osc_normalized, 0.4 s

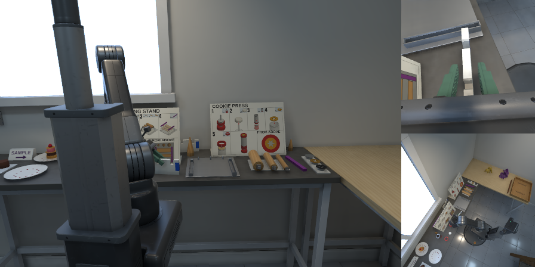R 454 19 65, -4 -79 -62, -100 6 0, 30. Base. Camera -648 -303 496, 96 12 -26, 12 -99 -2

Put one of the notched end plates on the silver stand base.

[0.000, 0.000, 0.000, 0.000, 0.000, 0.000, 1.00, 0.000, 0.000, 0.000]
